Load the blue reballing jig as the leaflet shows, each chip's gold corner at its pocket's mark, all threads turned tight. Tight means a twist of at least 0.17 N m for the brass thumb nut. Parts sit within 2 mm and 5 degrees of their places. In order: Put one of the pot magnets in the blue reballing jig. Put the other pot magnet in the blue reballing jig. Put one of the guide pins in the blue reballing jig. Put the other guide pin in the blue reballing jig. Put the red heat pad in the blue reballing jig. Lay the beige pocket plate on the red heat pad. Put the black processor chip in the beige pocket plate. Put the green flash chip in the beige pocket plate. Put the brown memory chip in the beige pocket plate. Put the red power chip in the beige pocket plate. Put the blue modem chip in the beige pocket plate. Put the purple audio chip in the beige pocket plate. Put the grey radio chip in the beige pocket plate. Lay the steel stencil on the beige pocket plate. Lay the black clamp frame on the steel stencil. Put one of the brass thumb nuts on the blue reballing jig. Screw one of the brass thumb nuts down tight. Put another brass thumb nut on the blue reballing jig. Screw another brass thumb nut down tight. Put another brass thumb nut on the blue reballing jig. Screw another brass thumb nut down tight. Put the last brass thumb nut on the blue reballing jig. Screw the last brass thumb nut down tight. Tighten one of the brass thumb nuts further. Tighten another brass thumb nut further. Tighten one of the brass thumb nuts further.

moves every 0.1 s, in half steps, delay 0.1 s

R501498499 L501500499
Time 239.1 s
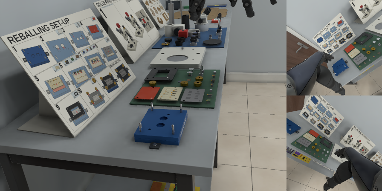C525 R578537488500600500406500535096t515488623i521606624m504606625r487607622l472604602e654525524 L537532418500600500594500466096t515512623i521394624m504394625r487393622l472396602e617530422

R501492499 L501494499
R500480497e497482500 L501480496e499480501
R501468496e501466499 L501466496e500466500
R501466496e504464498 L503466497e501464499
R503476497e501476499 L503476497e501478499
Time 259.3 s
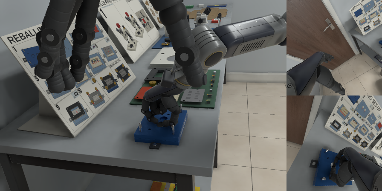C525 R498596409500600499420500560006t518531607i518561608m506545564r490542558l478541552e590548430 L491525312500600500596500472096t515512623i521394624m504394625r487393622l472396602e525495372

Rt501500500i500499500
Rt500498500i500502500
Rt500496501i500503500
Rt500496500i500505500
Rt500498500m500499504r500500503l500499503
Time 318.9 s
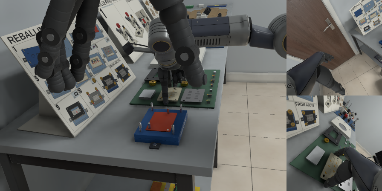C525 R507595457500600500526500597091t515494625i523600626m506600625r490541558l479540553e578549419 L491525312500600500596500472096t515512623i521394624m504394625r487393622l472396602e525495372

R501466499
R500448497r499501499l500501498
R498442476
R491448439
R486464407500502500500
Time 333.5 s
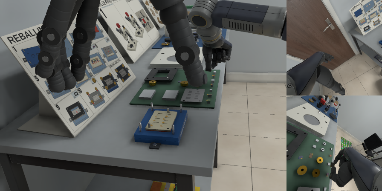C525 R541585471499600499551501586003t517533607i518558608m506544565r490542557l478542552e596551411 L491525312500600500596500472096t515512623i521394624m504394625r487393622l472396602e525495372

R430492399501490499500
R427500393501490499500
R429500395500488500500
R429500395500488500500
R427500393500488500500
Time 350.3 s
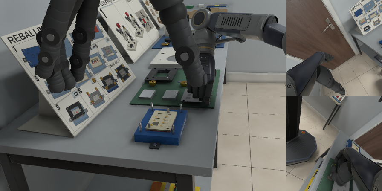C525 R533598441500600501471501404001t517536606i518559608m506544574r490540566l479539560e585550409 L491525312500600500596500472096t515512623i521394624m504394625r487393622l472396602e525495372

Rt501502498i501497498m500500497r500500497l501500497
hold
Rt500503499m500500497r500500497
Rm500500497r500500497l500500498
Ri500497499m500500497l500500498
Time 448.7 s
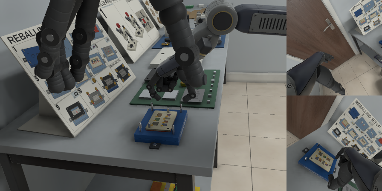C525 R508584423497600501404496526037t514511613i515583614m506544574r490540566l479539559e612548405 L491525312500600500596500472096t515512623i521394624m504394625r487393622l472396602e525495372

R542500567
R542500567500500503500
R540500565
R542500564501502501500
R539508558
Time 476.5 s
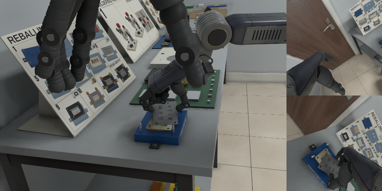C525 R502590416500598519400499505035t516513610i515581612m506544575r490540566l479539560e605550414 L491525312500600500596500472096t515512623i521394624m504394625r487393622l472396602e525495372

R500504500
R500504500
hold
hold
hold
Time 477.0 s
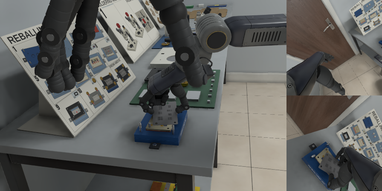C525 R501591417499598519400498505035t516513610i515581612m506544575r490540566l479539560e605550414 L491525312500600500596500472096t515512623i521394624m504394625r487393622l472396602e525495372

Rt500503498i500497497
Rt500503500i500496500m500500499r500500499l500500499
Rt500506500i501494500m500500497r500500497l500500497
Rt500507500i501491500l501500497
Rm500500497r500500497
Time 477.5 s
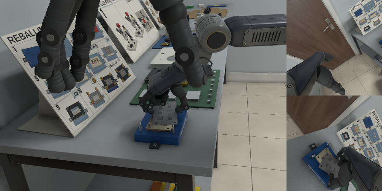C525 R501591417500598519400498505034t516514610i515581612m506544573r490540564l479539558e605550414 L491525312500600500596500472096t515512623i521394624m504394625r487393622l472396602e525495372

R503502500m500500497r500500497l501501497
Rm500500497
Rm500500497r500500497
Rm500500497r500500497l500500498
hold
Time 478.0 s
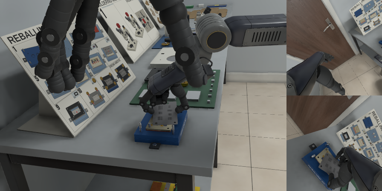C525 R501591417499598519400498505034t516514610i515581612m506544568r491540560l479540555e605550414 L491525312500600500596500472096t515512623i521394624m504394625r487393622l472396602e525495372

R503500500m500500497r500501497l500500498
hold
Rm500500497l500501498
hold
R501498499i501492498m500501498r499501499
hold
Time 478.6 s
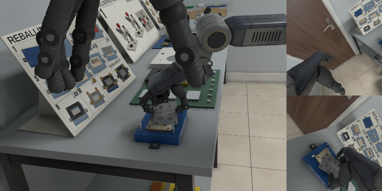C525 R501591417500598519400499505034t516514610i515581612m506544564r490541557l479541551e605550414 L491525312500600500596500472096t515512623i521394624m504394625r487393622l472396602e525495372

Rr499501499l500501499
R501496499
hold
R501496499
R501494499t500503499i500498500r500501500
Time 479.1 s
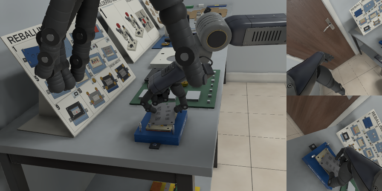C525 R502591416500598519400499505025t516519610i516573610m506545563r490542556l478542551e605550414 L491525312500600500596500472096t515512623i521394624m504394625r487393622l472396602e525495372

R501492499t500497498i500503498m500500503r500500502l501499502
Rt500496496i500504497m500499508r500498508l501498507
Rt499496497r500498507
Rt500499498m500500506
Rm500500505r500500502
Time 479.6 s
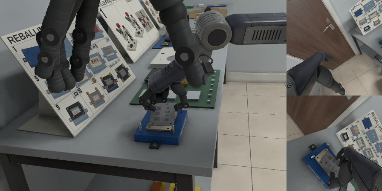C525 R501590416500598519400499505029t516517607i516577607m506544571r490540563l479540557e605550414 L491525312500600500596500472096t515512623i521394624m504394625r487393622l472396602e525495372

Rt501500500r500500502l500500502
R501492499r500500502
R501480499r500500502
R502466504496508496500
R500456514487522488500
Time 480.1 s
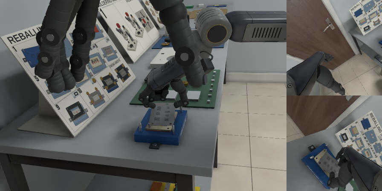C525 R502586417501598518400500508028t516517607i516577607m506544574r490540566l479539559e603550414 L491525312500600500596500472096t515512623i521394624m504394625r487393622l472396602e525495372

R499458518482530484500
R499468518481530482500
R500480514485522486500
hold
R503498500499502499500
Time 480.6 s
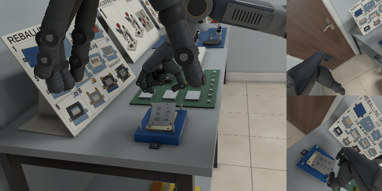C525 R502579420515599503405514527028t516517607i516577607m506544574r490540566l479540559e593551412 L491525312500600500596500472096t515512623i521394624m504394625r487393622l472396602e525495372

hold
hold
Rt500499501i500501502
Rt501495508i500507510m500501511
Rt501487515i503521516m499510532
Rt500478515i505528512m499539547
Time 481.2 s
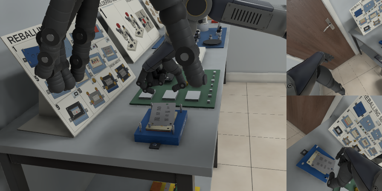C525 R502579420515599503405514527034t517514611i516582614m506543581r490540566l479540559e593551412 L491525312500600500596500472096t515512623i521394624m504394625r487393622l472396602e525495372

Rt496477508i506520506m500559538
Rt500484502i505506502m501552518
Rt500493500i503497502m501525504
Rt500499500i502499500m501510499
Rt499499500
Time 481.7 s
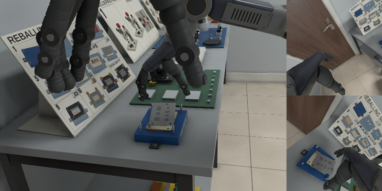C525 R502579420515599503405514527096t516488623i523604625m506603626r490540566l479540559e593551412 L491525312500600500596500472096t515512623i521394624m504394625r487393622l472396602e525495372

Rt499502500i501500500m500501499
R502498504500506497500t499512501i500493500m500490500
R500496506497512492500t500516501i500490500m500487500
R499494510494518486500t500514500m500487500
R499492513491522483500t500512500i500491499m500488500
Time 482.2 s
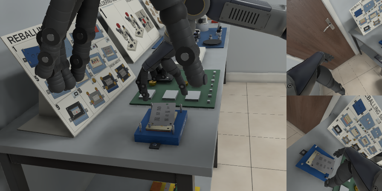C525 R502578421520598500407518533078t515501624i523594626m506595625r490540566l479540559e588550411 L491525312500600500596500472096t515512623i521394624m504394625r487393622l472396602e525495372

R498492514490524482500t500514500i500489500m500488500
R498492514490524482500t500515500i500489500m500488500
R499492513490524482500t500513500i500488500m500488500
R500492514488524483500t500510500i500488500m500488500
R500492514487522485500t500508500i500488500m500488500
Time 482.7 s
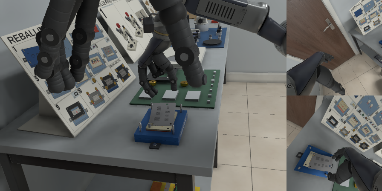C525 R502576424534593484421537549041t515521624i523578625m506577625r490540566l479540559e576548410 L491525312500600500596500472096t515512623i521394624m504394625r487393622l472396602e525495372

R499492516487524485500t500509500i500488500m500488500
R498492514487524485500t500503500i500494500m500495500
R500492514485524486500t501511497i499494498m500495498r500500499l500500499
R500492514485524486500t500502500i500496500m500496500r500500501l500500501
R500494514484524488500t500502500i500496500r500500501
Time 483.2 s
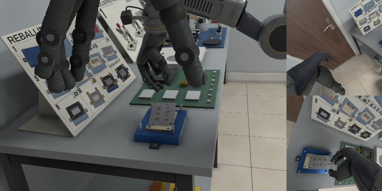C525 R501574427540584463440555559017t516532623i523564625m506564624r490540566l478540559e565545411 L491525312500600500596500472096t515512623i521394624m504394625r487393622l472396602e525495372

R500494514484524488500t499499501i501498501r500500501
R503496514484524488500t501512496i499494498m500494497r500500498l501500499
R502498513483524489500t503526489i498488495m499488494r500500497l501500497
R502500510483524492500t500504499i500497499m500498499r500500499l500500499
R502502510483526492500t500504499i500497500m500498500r500501498l500500498
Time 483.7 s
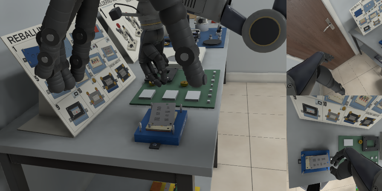C525 R501573430538572441461570560000t516546619i522555623m506554621r490540564l479540558e559542413 L491525312500600500596500472096t515512623i521394624m504394625r487393622l472396602e525495372

R502504510481526491500t499487505i501505502m501507504r500500502l500500502
R503506508481524491500
R502508507481524494500
R502510507483524495500
R503510506481526494500
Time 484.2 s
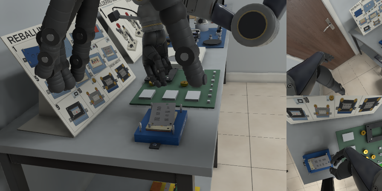C525 R501574432526557422480582553011t515534624i523560625m506560625r490540566l479539560e555540415 L491525312500600500596500472096t515512623i521394624m504394625r487393622l472396602e525495372

R503510506480526495500
R503510506480524498500
R503510506480524498500
R504510504480526498500
R503510503482526499500
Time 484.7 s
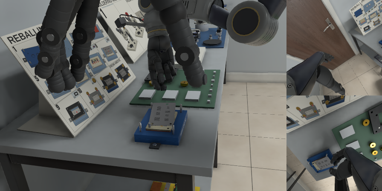C525 R500577433508540409495592539012t515533624i523560625m507560625r490540566l479539560e555539416 L491525312500600500596500472096t515512623i521394624m504394625r487393622l472396602e525495372

R504510504482526499500
R504510504480526501500
R504512504479524502500
R503510503482522502500
R501506501486518500500
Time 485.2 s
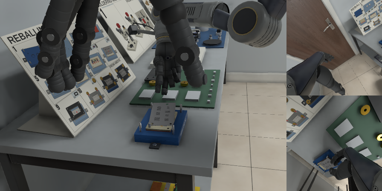C525 R500579434487523404502597523012t515533624i523560625m507560625r490540566l479539560e556540417 L491525312500600500596500472096t515512623i521394624m504394625r487393622l472396602e525495372

R503504500492512500500
hold
hold
R501500499
R501506499506500500500
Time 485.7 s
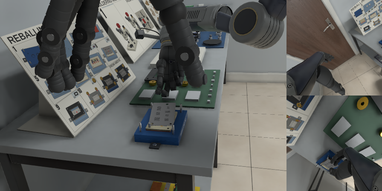C525 R500580435478516404503599516012t515533624i523560625m507560625r490540566l479539560e557541417 L491525312500600500596500472096t515512623i521394624m504394625r487393622l472396602e525495372

R500514497511500500500
R500518494514500497500
R500520492513500495500
R500520489508500497500
R500520486
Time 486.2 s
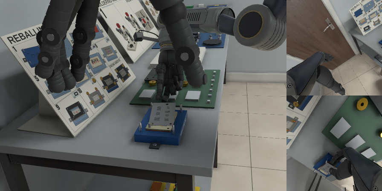C525 R499586433479526406505596526012t515533624i523560625m506560625r490540566l479539560e559542414 L491525312500600500596500472096t515512623i521394624m504394625r487393622l472396602e525495372

R501512490
R501502496501502501500
hold
hold
R503500494
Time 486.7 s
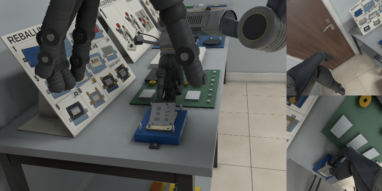C525 R499587432478527406505596527012t515533624i523560625m507560625r490540566l479539560e560543413 L491525312500600500596500472096t515512623i521394624m504394625r487393622l472396602e525495372

R501502490
R501502487
R501502487
R500502489
R498500487
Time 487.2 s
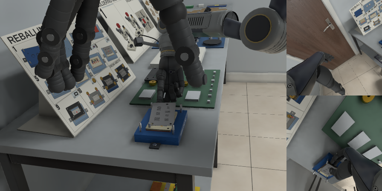C525 R499588430478527406505596527012t515533624i523560625m506560625r490540566l479539560e562543412 L491525312500600500596500472096t515512623i521394624m504394625r487393622l472396602e525495372

R498500487m500501500
R500500489
R500500489m500503501
Rm500504501
Rm500504502
Rm500505502
hold
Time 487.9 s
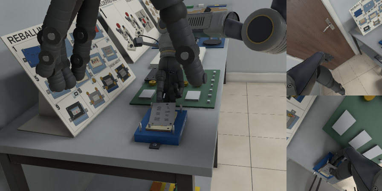C525 R499588429478528407506596527011t515533624i523560625m506559624r490540566l479539560e562543411 L491525313500600500596500472096t515512623i521394624m504394625r487393622l472396602e525495372

R501500493m500506502
R503498497m500506503
R503494497m500506503
R501494496
R500496494m500504502
R500498492
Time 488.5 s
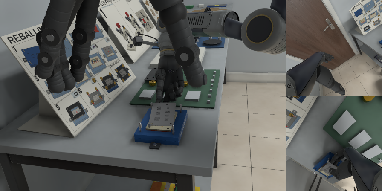C525 R499587429478528406505596527013t515533624i524560625m506563626r490540566l479539560e562543411 L491525312500600500596500472096t515512623i521394624m504394625r487393622l472396602e525495372

R500498489
R501498487
R501500487m500501500
hold
Rm500499499
